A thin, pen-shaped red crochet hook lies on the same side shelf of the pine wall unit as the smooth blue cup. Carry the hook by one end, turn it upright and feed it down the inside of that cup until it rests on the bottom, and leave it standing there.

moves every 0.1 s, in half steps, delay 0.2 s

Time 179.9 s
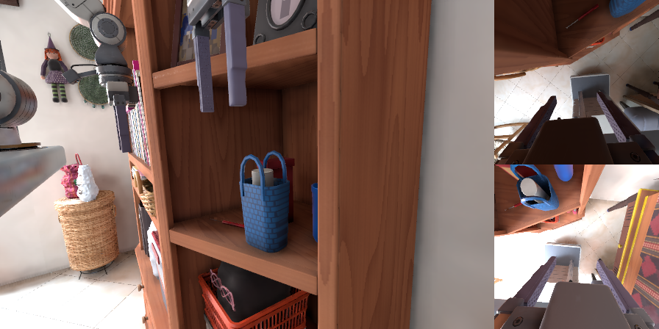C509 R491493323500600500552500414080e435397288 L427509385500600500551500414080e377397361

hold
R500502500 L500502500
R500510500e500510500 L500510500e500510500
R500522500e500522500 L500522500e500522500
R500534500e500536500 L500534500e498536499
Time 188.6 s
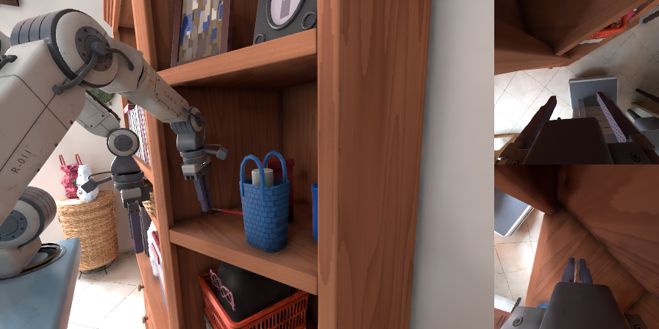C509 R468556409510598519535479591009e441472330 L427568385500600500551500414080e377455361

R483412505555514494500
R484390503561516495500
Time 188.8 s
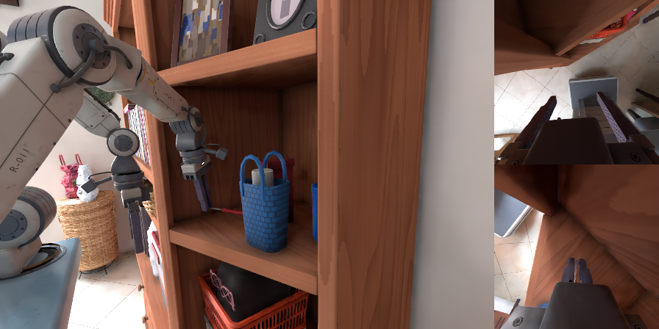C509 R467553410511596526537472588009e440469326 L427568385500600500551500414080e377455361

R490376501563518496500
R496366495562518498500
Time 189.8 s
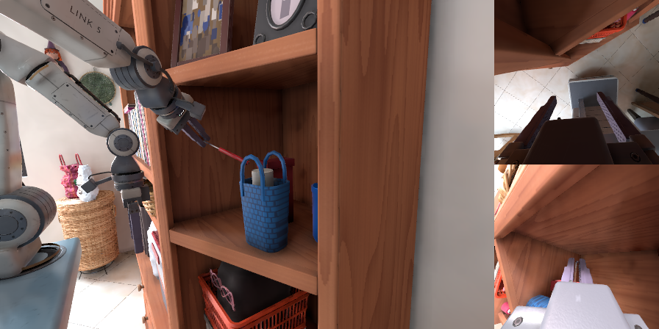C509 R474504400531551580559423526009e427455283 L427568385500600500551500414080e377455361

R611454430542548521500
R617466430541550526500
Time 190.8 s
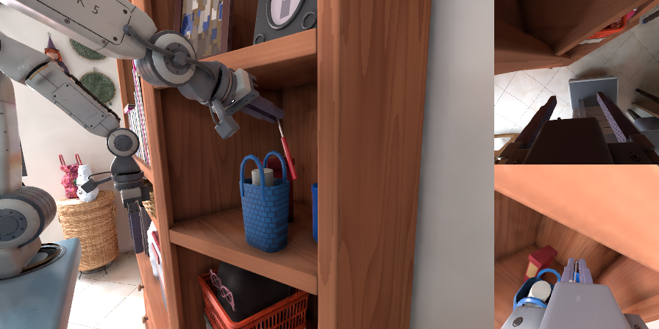C509 R520495372570530565572467439009e425455281 L427568385500600500551500414080e377455361

R550510464522522519500
hold
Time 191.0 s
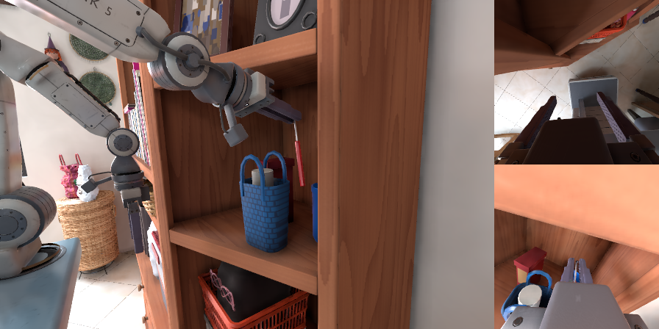C509 R527496367574529561567480429009e427455282 L427568385500600500551500414080e377455361

R508502493503504503500
hold
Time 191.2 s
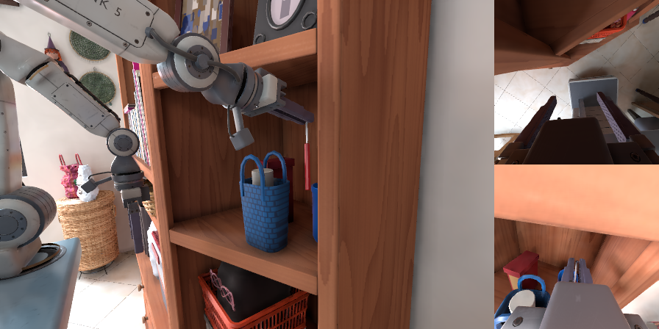C509 R530497365575530559564486425009e428455283 L427568385500600500551500414080e377455361

hold
hold
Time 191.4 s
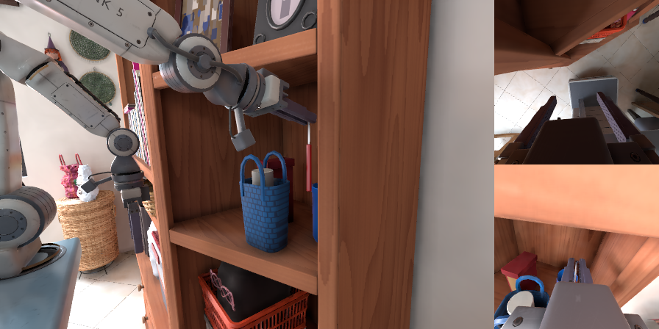C509 R530497365575530559564486424009e428455283 L427568385500600500551500414080e377455361

hold
R518492520508502498500
R537486541517502493500
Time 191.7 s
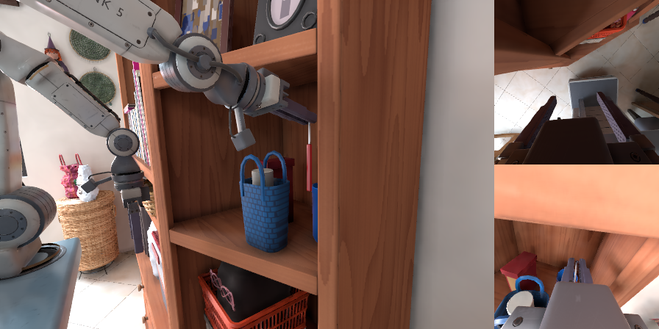C509 R530497365575530559564486424009e428455283 L427568385500600500551500414080e377455361

R557490565524502491500
R566502575526502490500
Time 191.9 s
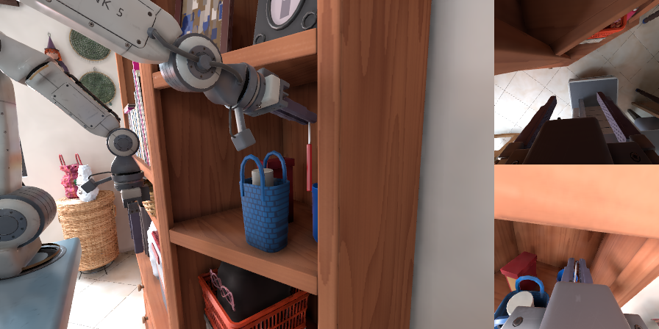C509 R531496366576528559564488424009e430456285 L427568385500600500551500414080e377455361

R562536569521500492500
R554572557512500497500
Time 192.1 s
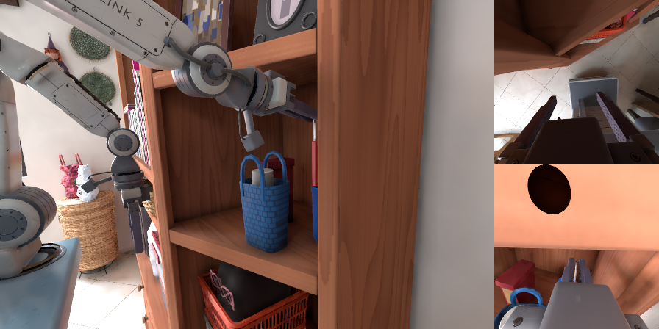C509 R537496373577521560563492422009e436456290 L427568385500600500551500414080e377455361

R539602541501498504500
R527618528493496512500
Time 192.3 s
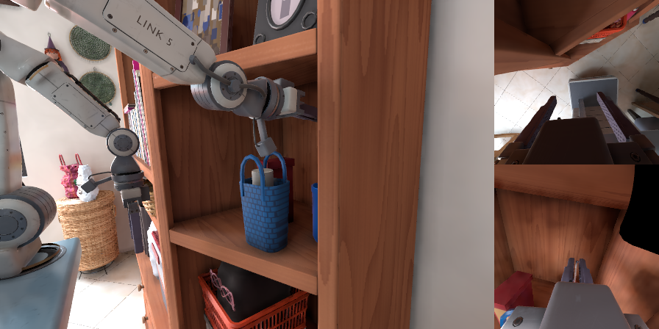C509 R542500378577517561563495422009e443458296 L427568385500600500551500414080e377455361

R522622517489494518500
R517618509486494523500
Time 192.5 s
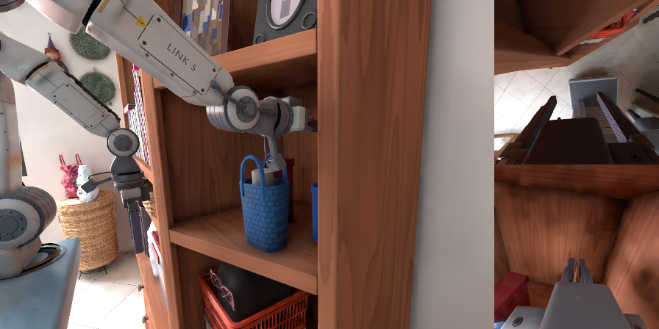C509 R545507381577518561563496422009e448460301 L427568385500600500551500414080e377455361

R514604504488496524500
R506586498492498523500
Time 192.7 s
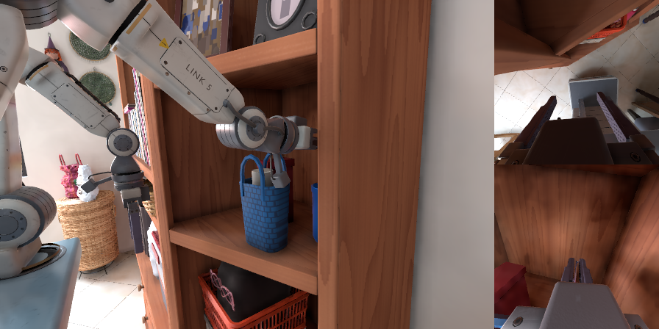C509 R546517382575524562564496424009e453462304 L427568385500600500551500414080e377455361

R501562498497500518500
R499542498
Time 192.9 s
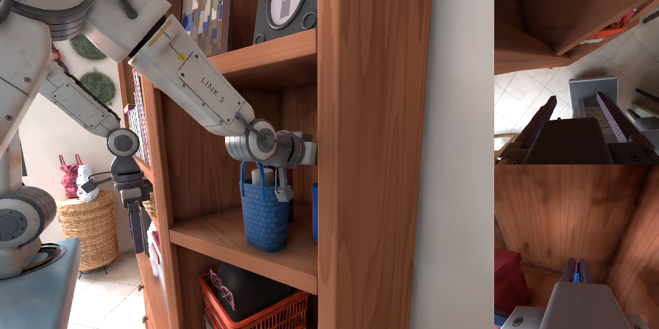C509 R547526383572531562566498425009e456464306 L427568385500600500551500414080e377455361

R499524498499500504500
hold
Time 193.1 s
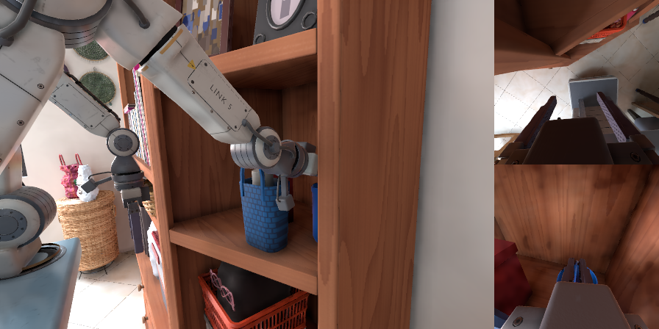C509 R548531382570535562566501425009e457465307 L427568385500600500551500414080e377455361

hold
hold
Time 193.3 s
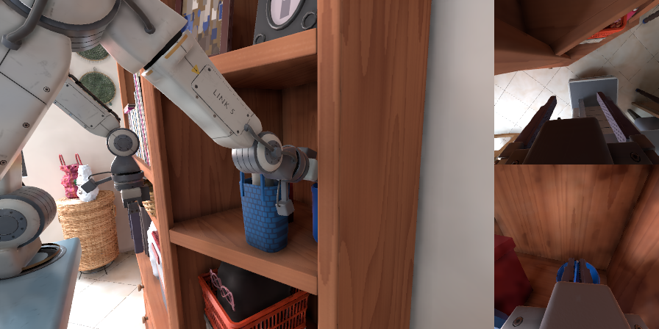C509 R548532382570535562566501425009e457465307 L427568385500600500551500414080e377455361

R500506500
R500504500498500501510
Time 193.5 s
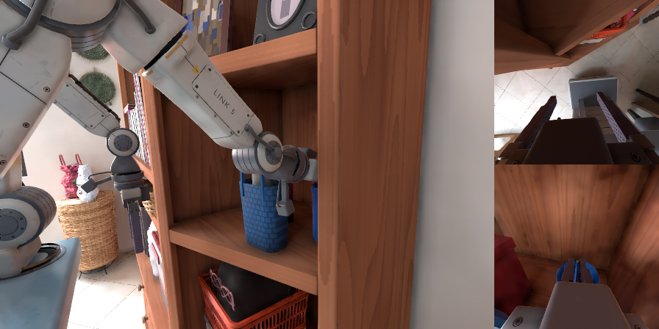C509 R548532382570535562566502425009e457465307 L427568385500600500551500414080e377455361

hold
hold
hold
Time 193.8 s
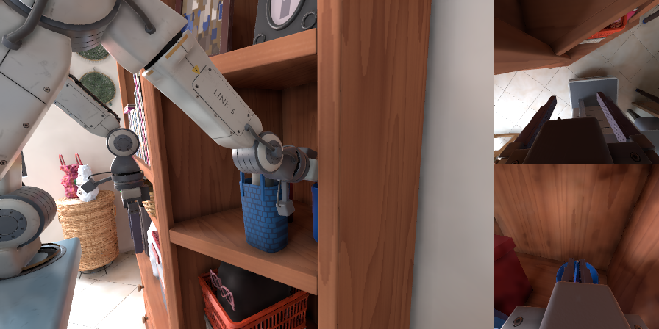C509 R548533382570536562566501425019e457465307 L427568385500600500551500414080e377456361

R499496498498500501500
R499492496495502506500
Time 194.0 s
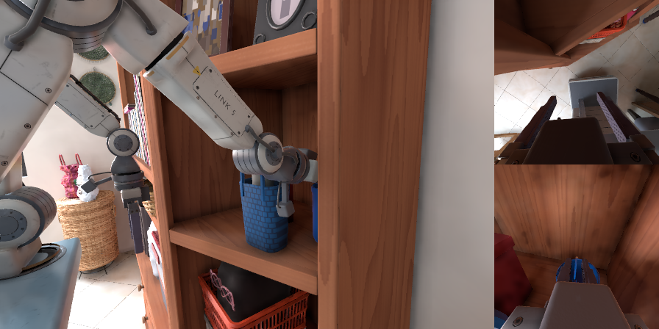C509 R548533382570536562566501425019e457465307 L427568385500600500551500414080e377455361

R496484493490504509500
R488476493487504514500
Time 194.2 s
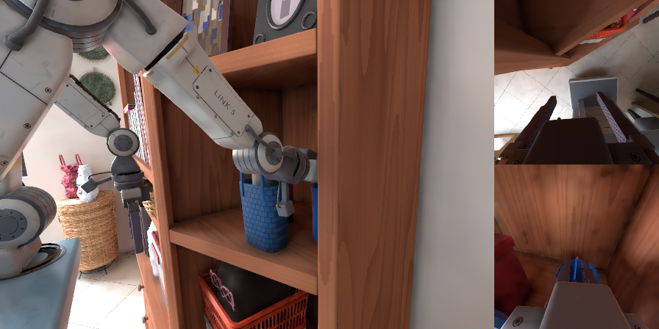C509 R548533382570536561566501425019e457465307 L427568385500600500551500414080e377455361

R478470490484504517521
R462460484485502519500
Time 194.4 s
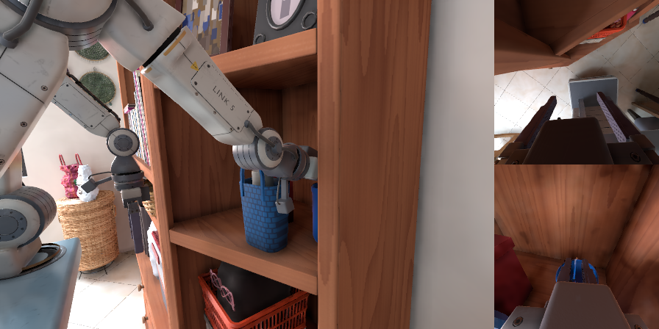C509 R547531382570540560565501424019e455464306 L427568385500600500551500414080e377455361

R447452474487500519500
R432446460489498518500
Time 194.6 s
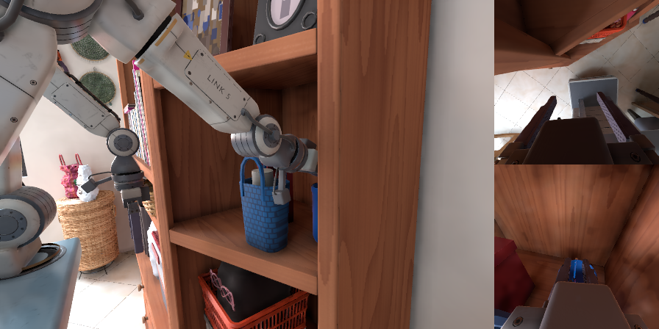C509 R545528380568548556564501423040e452462304 L427568385500600500551500414080e377455361

R425448443490498515510
R425458435493500510500
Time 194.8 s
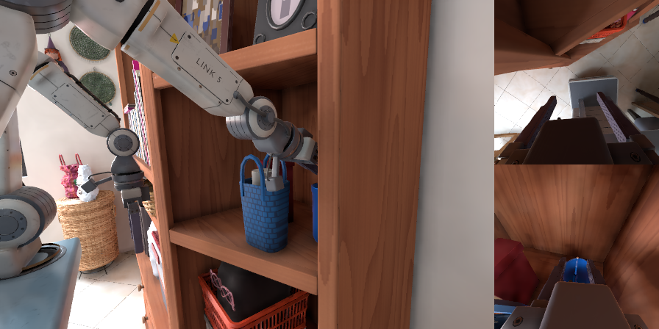C509 R541525379566552555564501423040e447460300 L427568385500600500551500414080e377455361

R430468431494500508500
R442478438
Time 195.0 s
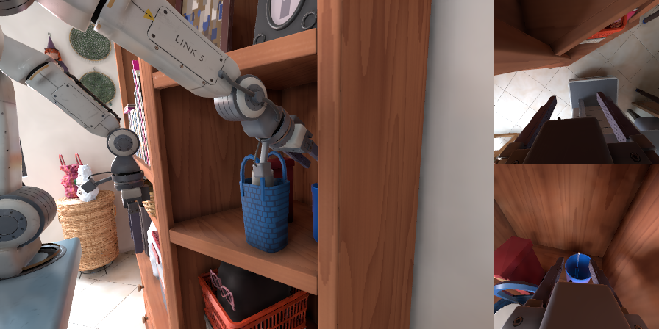C509 R535520374563556554564502423050e441457294 L427568385500600500551500414080e377455361

R453482447497500503500
R469490465
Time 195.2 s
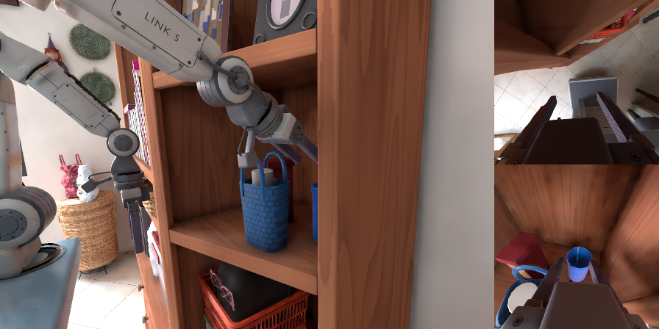C509 R529518368562558553564502423050e435456289 L427568385500600500551500414080e377455361

R484494482499500502500
R496500493
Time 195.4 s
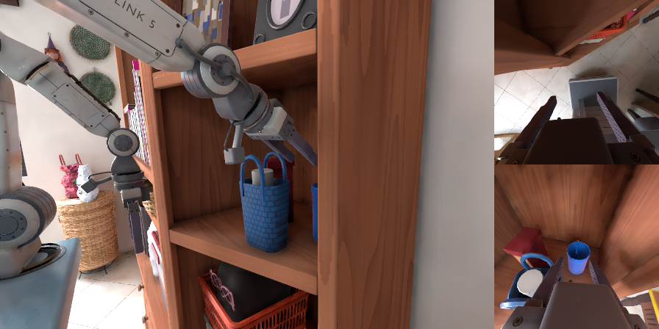C509 R525516364562559553564501423050e431456286 L427568385500600500551500414080e377455361

hold
hold
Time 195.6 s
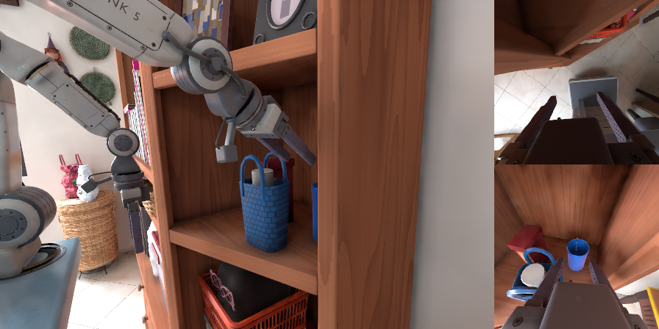C509 R524516362561559552564502423050e430456285 L427568385500600500551500414080e377455361

hold
hold
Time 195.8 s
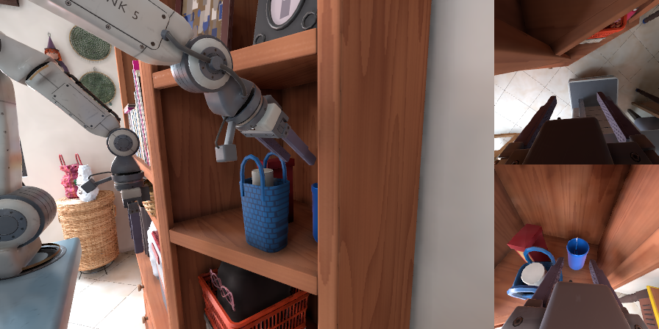C509 R524516362561559552564502423050e430456285 L427568385500600500551500414080e377455361

hold
hold
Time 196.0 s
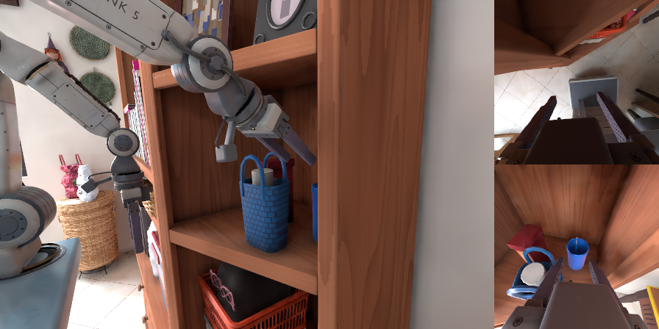C509 R524516362561559552564502423050e430456285 L427568385500600500551500414080e377455361

hold
hold
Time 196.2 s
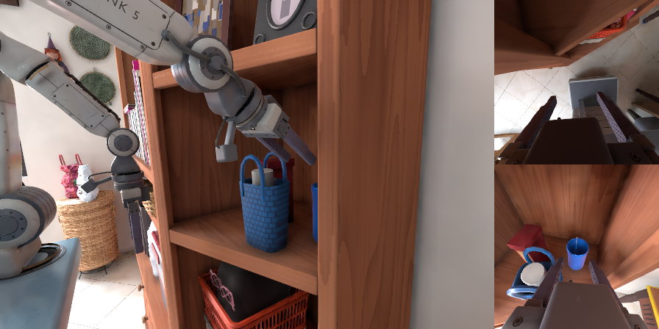C509 R524516362561559552564502423050e431456285 L427568385500600500551500414080e377455361

hold
hold
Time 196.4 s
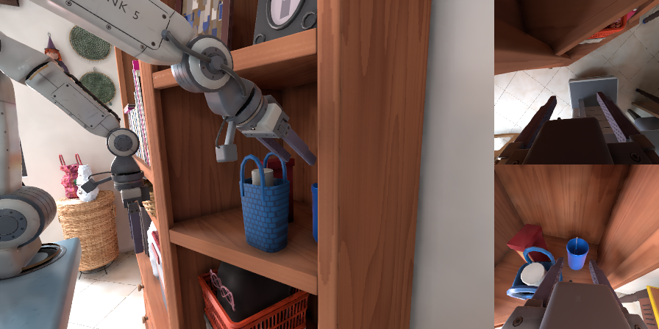C509 R524516362561559552564502423050e431456285 L427568385500600500551500414080e377455361

hold
hold
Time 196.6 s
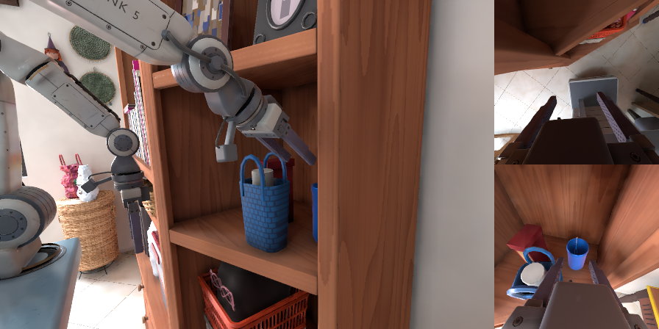C509 R524516362561559552564502423050e431456285 L427568385500600500551500414080e377455361

done
